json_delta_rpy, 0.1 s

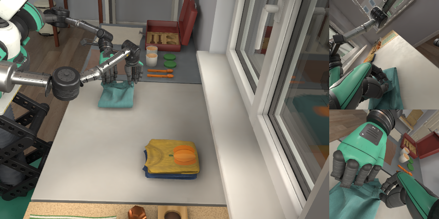R 560 129 73, -1 -13 -99, 7 99 -13, 1, tips 16 41 123, 21 57 126, 4 57 125, -12 51 122, -27 53 109. L 444 127 73, 6 -29 -96, -17 94 -29, 0, tips 16 -43 122, 21 -58 125, 4 -57 125, -13 -53 122, -28 -55 109. Base. Camera 649 -1189 870, 5 81 -58, 100 -2 6

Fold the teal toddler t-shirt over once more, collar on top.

{"right": {"position": {"x": -0.2, "y": 1.3, "z": -5.0}, "rotation": {"roll": -0.4, "pitch": -0.2, "yaw": 0.0}, "grip": 0.00}, "left": {"position": {"x": 0.2, "y": 1.5, "z": -6.1}, "rotation": {"roll": -0.5, "pitch": 0.0, "yaw": -0.1}}}
